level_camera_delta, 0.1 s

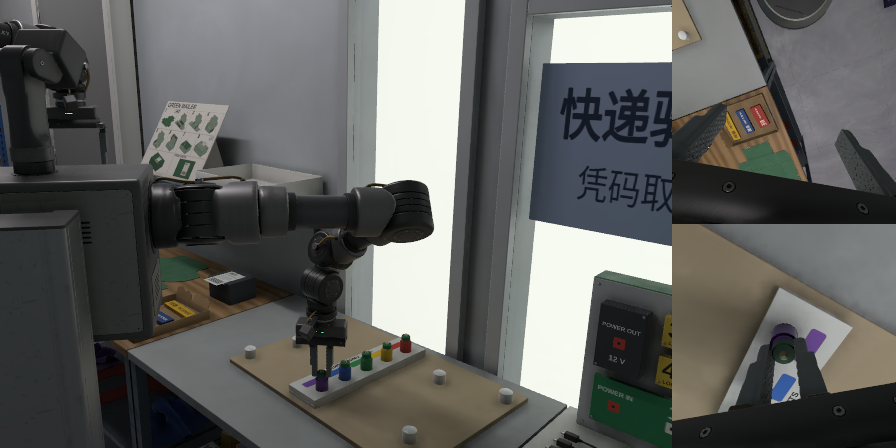R -29 657 1204, 0 100 0, -99 0 13, 22. L -598 196 1339, 0 100 0, -98 0 -19, 110. Base. Camera 737, 0 25 97, 100 0 0

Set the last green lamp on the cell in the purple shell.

R500500500500500500510 L500500500 B500500500
